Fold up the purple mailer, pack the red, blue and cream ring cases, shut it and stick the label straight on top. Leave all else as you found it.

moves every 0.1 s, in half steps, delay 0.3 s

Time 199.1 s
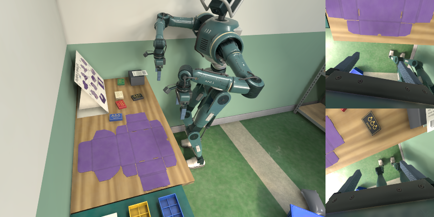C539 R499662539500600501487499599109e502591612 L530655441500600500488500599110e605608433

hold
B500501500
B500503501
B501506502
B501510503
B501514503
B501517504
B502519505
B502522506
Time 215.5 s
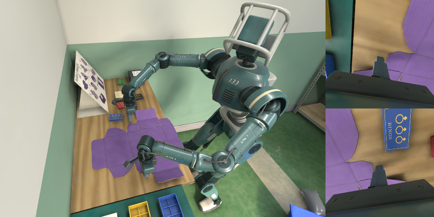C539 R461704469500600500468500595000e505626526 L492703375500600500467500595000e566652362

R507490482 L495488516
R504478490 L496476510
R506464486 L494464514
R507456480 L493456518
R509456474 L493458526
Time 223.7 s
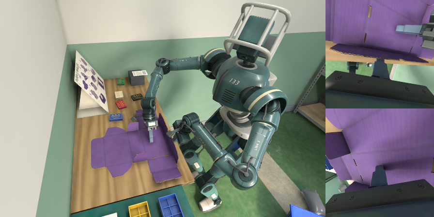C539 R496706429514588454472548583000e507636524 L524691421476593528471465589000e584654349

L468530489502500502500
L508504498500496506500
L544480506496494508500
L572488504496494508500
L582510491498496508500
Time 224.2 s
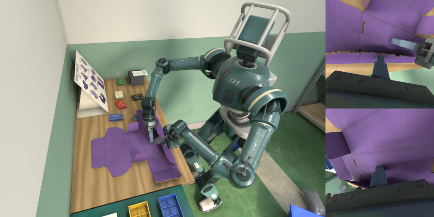C539 R496706429514588454472548583000e507636524 L514695419476590537472457586000e582656350

L577526471498500506500
L562530452498504504500
L542526431498510504500
L517518419498514502500
L484508435e527468483
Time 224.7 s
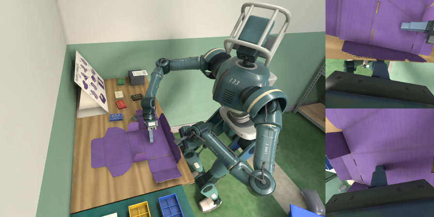C539 R496706429514588454472548583000e507636524 L533695416468589533473458587000e597655343

L455502460e484488499
L439500476
L437508482498500498500
L436512498
L441506518
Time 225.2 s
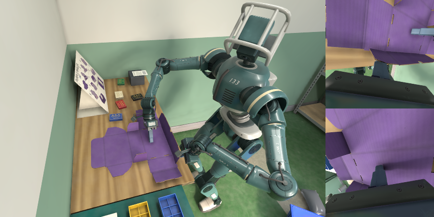C539 R496706429514588454472548583000e507636524 L532697401468588535480458588000e610647337

L445502540
L460500553
L482498559
L498498560
L512502552
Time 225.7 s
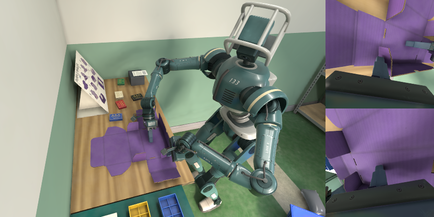C539 R496706429513588454472548583000e507635524 L518698405470589534480459589000e597652342

L517506539
L511506522
hold
hold
hold
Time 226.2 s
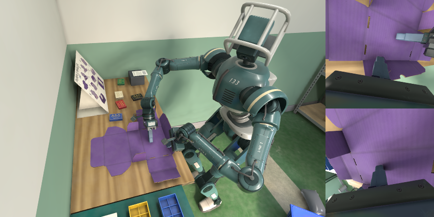C539 R496706429513588454472548583000e506635524 L519698418469589534480459589000e589656347

hold
hold
L500504498
hold
L500504498
hold
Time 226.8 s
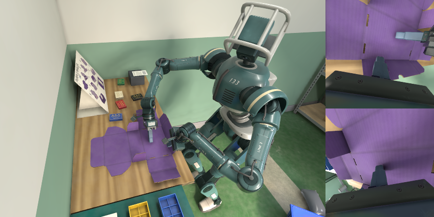C539 R496706429513588454472548583000e507635524 L519698418469589534480459589000e589656347

hold
L489492466500500500540
L482484435500498498540
L482480431502494492540
L486482446503488484540
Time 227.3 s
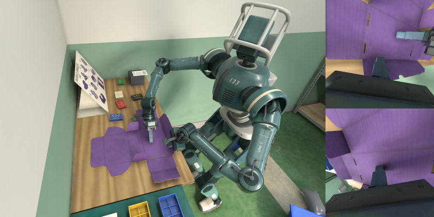C539 R496706429513588454472548583000e507635524 L520698418469589534480459589000e590656347

L483482459503482478540
L481482467503478474540
L479482473503476472540
L479482477501474474540
L477484481499472478540e466480509
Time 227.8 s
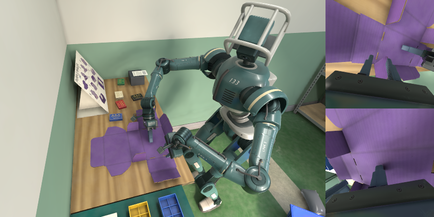C539 R496706429513588454472548583000e507635524 L515692402477591533466461585041e591651344

L477486485497470482540
L480488489495468484537
L482488489496468486500
L480490491494468488500
L480490493494466488500
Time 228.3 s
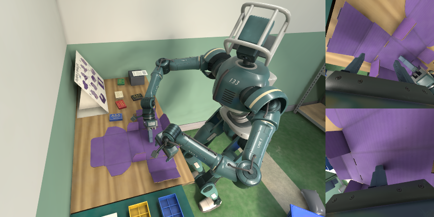C539 R496706429513588454472548583000e507635524 L510687397488595528437471572086e582646346

L480490497494466488500
L480492495494466488500
L480494495494466490500
L478496495494468490500
L476498495494466490500
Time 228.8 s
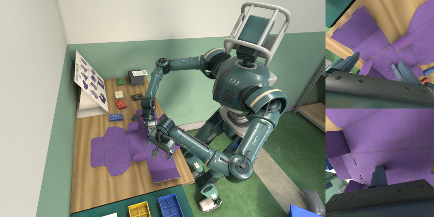C539 R496706429513588454472548583000e507635524 L505683396492598520415483549110e575644350

L474498499494466492500
L472500499494466492500
L470504499494466494500
L468508501494466494500
L468510501494466494500
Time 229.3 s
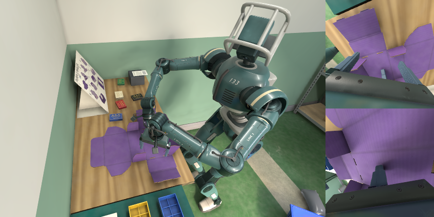C539 R496706429513588454472548583000e507635524 L500682395495599511402493520110e568642355

L466510501492464494500
L466510503492464496500
L466510503494466496500e473488531
L468510501494468496500
L480506501496480498500
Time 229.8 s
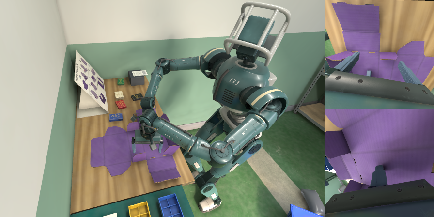C539 R496706429513588454472548583000e507635524 L491683395498600504401499487110e560641362

L492504500
hold
hold
L488546500500504498500
L484586501500508498500
L498574504
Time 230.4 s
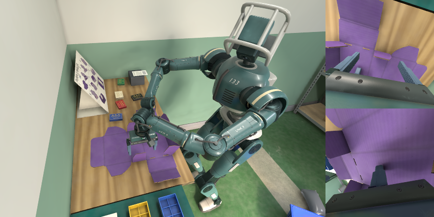C539 R496706429513588454472548583000e507635524 L486684396500600500405499468110e555639369

L518536505
L528506507502500500500
L530488507502500496500
L528472507505502484500
L532464509507502474500
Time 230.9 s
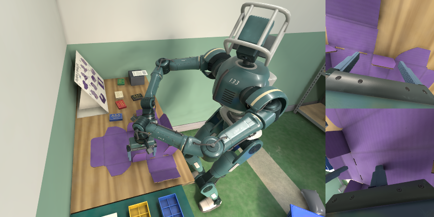C539 R496706429513588454472548583000e507635524 L487697397500600500404500472110e556645370

L536464513509500470500e484478511
L538468513509500470500e488472504
L544478512505500478500e502476488
L548490512502502490500e515484471
L552504512500502496500e525492463
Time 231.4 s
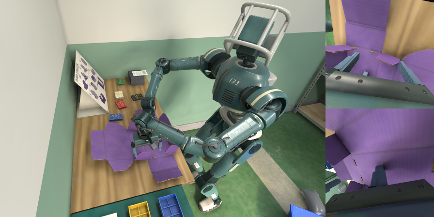C539 R496706429514588454472548583000e507636524 L495688399515599505405515472110e555640369

L553512514500500498500e527500465
L551520514500500498500
L546524512500500500500
L532530509498500510500
L518532503495500518500
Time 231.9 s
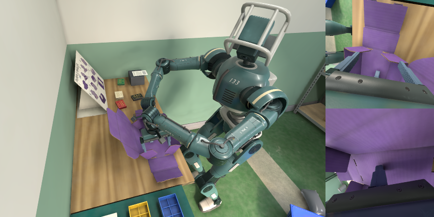C539 R496706429514588454472548583000e507636524 L506684402516599504405516473110e560637361

L508526500496500512500
hold
hold
L506514502504496486500
L512510504505492478500
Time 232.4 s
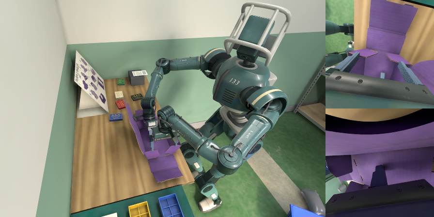C539 R496706429514588454472548583000e507636524 L513686405502600501404502472110e567639355

L510516502502494492500
L508524500496498510500
L506524498496498508500
hold
L498518498500500498500
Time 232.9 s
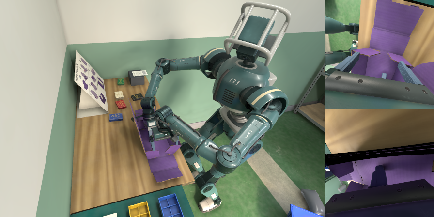C539 R496706429514588454472548583000e507636524 L514686406507600503405508469110e566640356

hold
hold
L490520494500498500460
L482520493500498500460
L480522493498500500460
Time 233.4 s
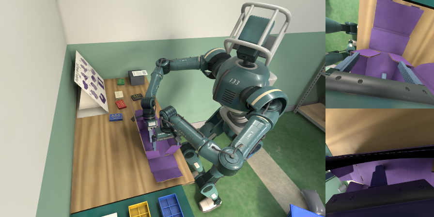C539 R496706429514588454472548583000e507636524 L515686406503600501405503469110e568640355

L480524493
L482526495500500498500
L484526495502500498460
L490526496502500496460
L496526500502500494466
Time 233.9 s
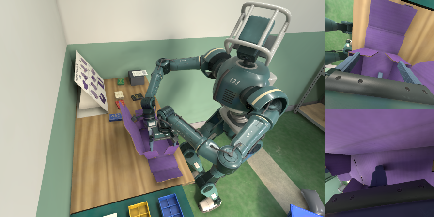C539 R496706429514588454472548583000e507636524 L511686404500600500405500468103e566640356

L500526500502500494500
L502524500502502496500
L500530500
L498534500
L500534500
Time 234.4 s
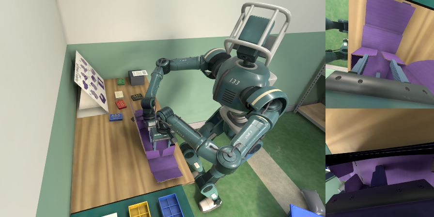C539 R496706429514588454472548583000e507636524 L509688404498600499405498468055e566640356

hold
hold
R502510504
R500482510
R501454532
R500430554
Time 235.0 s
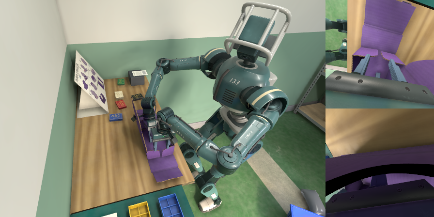C539 R496706429514588454472548583000e506635524 L509688404497600499405497468053e566641356

R502430570
R505440576502500500500e515456576
R505450582506500500500
R507460588508500502500
R517474589506498504500
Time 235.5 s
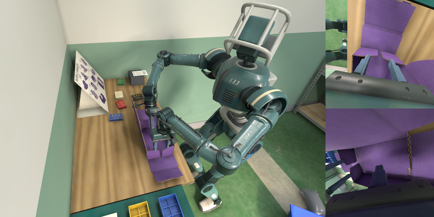C539 R497691442514588455472547584000e507628536 L509688404497600499405497468053e566640356

R527486587502498508500
R539498585498500510500
R545512577498500510500
R540542545498500508500
R528564513498500504500
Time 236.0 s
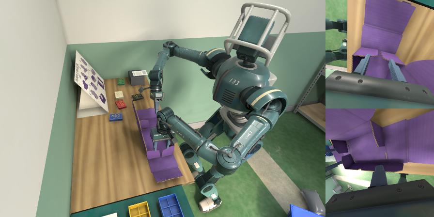C539 R503682466509590458470542585000e516621558 L509688404497600499405497468053e566641356

R516548497500500502500
R504518498
hold
hold
hold
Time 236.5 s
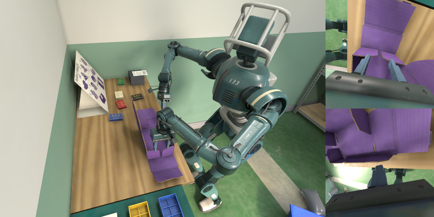C539 R512692474504590457467542585000e525625570 L509688404497600499405497468053e566641356

hold
R492504498
R492506498
hold
R496504498
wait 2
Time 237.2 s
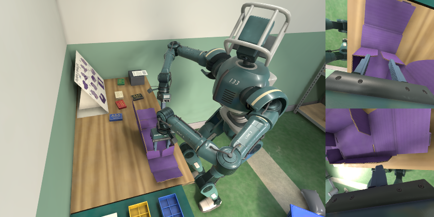C539 R511692474504590457467542585000e524625569 L509688404497600499405497468053e566641356

R486518498e494496492
R470542499
R456542494502500496500
R449524484502500492500
R449506468504500488500
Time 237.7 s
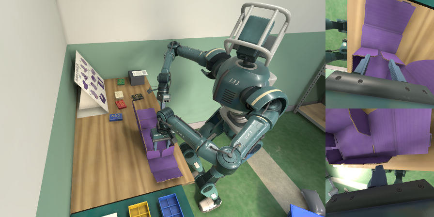C539 R510693474504590457467542585000e524624569 L509688404497600499405497468053e566640356

R459504457505500484500
R474502447506500486500
R490502440504500488500
R506502442504500490500
R522502445504502490500
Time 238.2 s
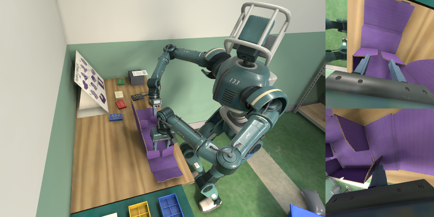C539 R499699468512591459471542586000e516627558 L509688404497600499405497468053e566640356

R530502455
R535502471500500496500
R508502502498500500500e502496508
R463500535496500506500e511490532
R446496566498500510500
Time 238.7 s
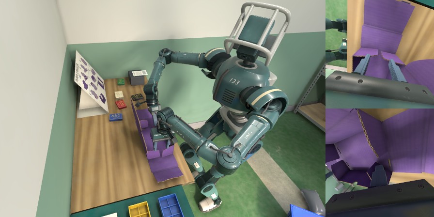C539 R502699454520591463475542587000e510629545 L509688404497600499405497468053e566640356

R459490581500500512500
R463484587506500512500
R453478590512500508500
R445480590518500505500
R443492592520500505500
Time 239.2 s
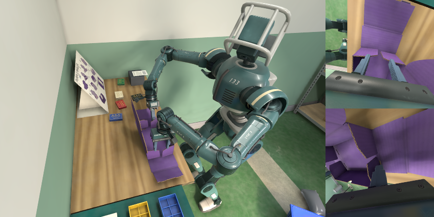C539 R497697465514591461472541587000e514626554 L509688404497600499405497468053e566640356

R445504594518500505500e515486524
R447514596516500503500
R460514569512500502500
R481510529506500502500
hold
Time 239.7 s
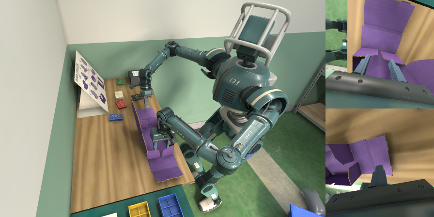C539 R482694493507597476470525592000e521622566 L509688404497600499405497468053e566641356

R498504498502500500500
hold
R496514494
R494530486500498500500
R493540482
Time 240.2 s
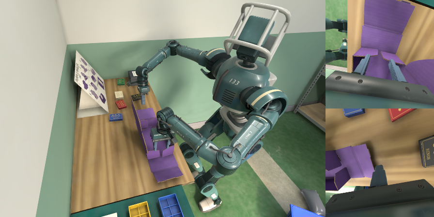C539 R479695500506598480469521593000e522622567 L509688404497600499405497468053e566641356

R493544480500498498500
R499526474494498496500
R507498462486498494500
R510480456478500493500
R514478451470500489500
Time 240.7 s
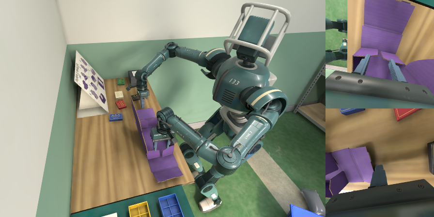C539 R478702497507598480468521592000e519625563 L509688404497600499405497468053e566641356

R516482445466498487500
R512478456468498489500
R507480470476500493500
R502492486488500496500
hold
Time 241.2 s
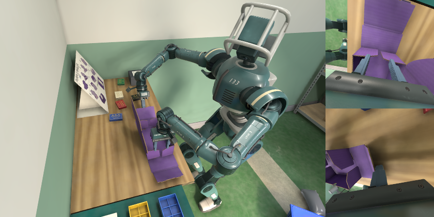C539 R481698487514590460470543585000e520628564 L509688404497600500405497468053e566641356

hold
R496496496492502498540
R494490494482502497540
R492486486478506499540
R489484476478508503540e508502510
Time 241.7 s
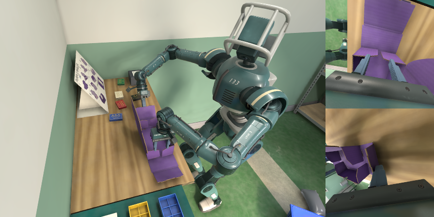C539 R482695483517585450471553580000e521629565 L509688404497600500405497468053e566641356

R489486468480510505540
R491488466482512507540
R495494466484514509540
R499498466486514508532
R499502464486516510500
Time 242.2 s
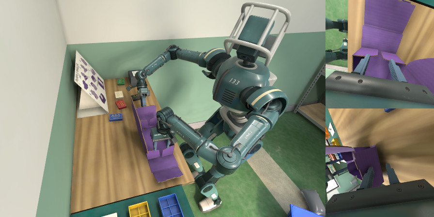C539 R481691479513574434475567570039e523630567 L509688405498600500405498468054e566640356

R499506462488518510500
R501506464492516510500
R501504466494514510500
R499504478
R498504492500502502500
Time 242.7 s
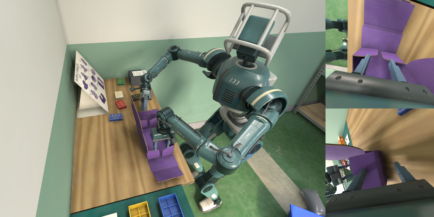C539 R482690470497565424478574564080e525632569 L509688405497600500405497468053e566640356

hold
hold
R497508482510504506474
R499506466516506513500e471466471
R501502460519506515500e467462463
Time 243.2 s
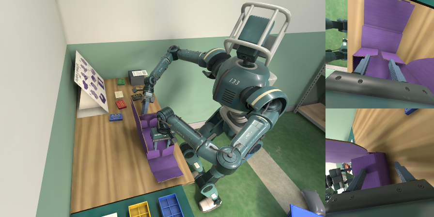C539 R482689465489562422478575562080e525632569 L509688405497600500405497468053e566640356

R501504464519508515500e471472465
R501504466519508515500e475486467
R501502466519508515500e477500465
R501500470521508515500e477502461
R501504476523506517500
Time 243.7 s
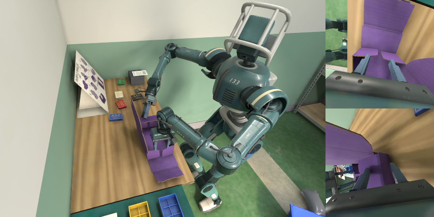C539 R483689458478568430473564572054e519625563 L509688405497600500405497468053e566640356

R499506484525504517500
R498512488529504517500
R496516492531504517500
R496518494531504517500
R494524496529502519500
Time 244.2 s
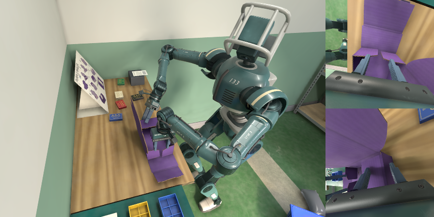C539 R485689452463575446468545584054e513625553 L509688405497600500405497468053e566641356

R494528500529502517500
R494534506527502515500
R492534508522502511500
R490536512516500507500
R492536514512500504500
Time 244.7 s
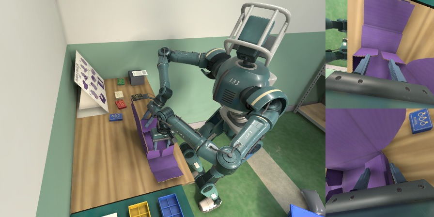C539 R484693451448579468465515593054e508625539 L509688405497600500405497468053e566641356

R494524510
hold
R496504500
hold
R496504500502500500460
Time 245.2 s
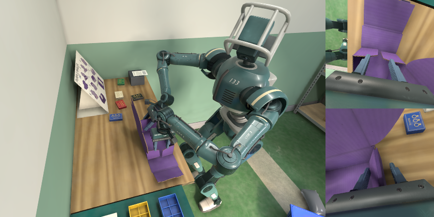C539 R483700454442579478465500594054e507628534 L509688405497600500405497468053e566641356

R496504500502500500460
R496504498500500500460
R496504500500500500460
R496502500500500500465
hold
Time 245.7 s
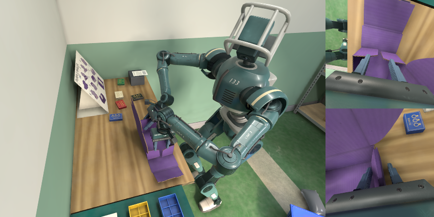C539 R483700454442579479465500594039e507628534 L509688405497600500405497468053e566641356

hold
hold
hold
hold
hold
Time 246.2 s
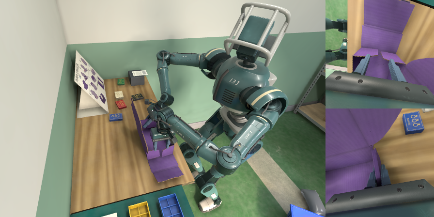C539 R483700454442579479466500594008e507628535 L509688405497600500405497468053e566641356

R496504498
hold
R496504500
R494506504
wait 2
R494514504500500500506
R494522504
R494530504
R494536504500500498506
R494542506
R494546506
R494546506
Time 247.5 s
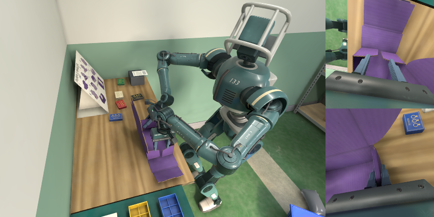C539 R483701454441578479465500594009e507628535 L509688405497600500405497468053e566641356

hold
L500534496
hold
hold
hold
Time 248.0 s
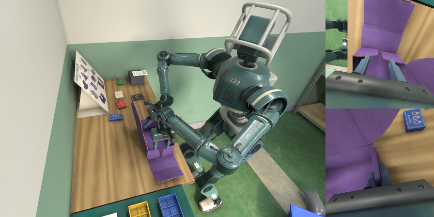C539 R483702454443580479465500594009e507628535 L509688405497600500405497468053e566641356

hold
hold
R490546504
R490550504
hold
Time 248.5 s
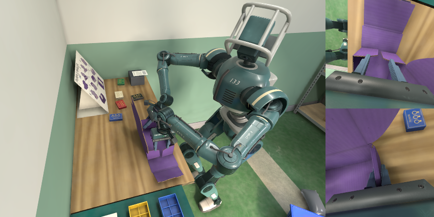C539 R483702454444580479466500594009e507628535 L509688405497600500405497468053e566641356

hold
hold
R492524504498500506511 L500538496
R492496502 L500540496
R492458502 L500540496
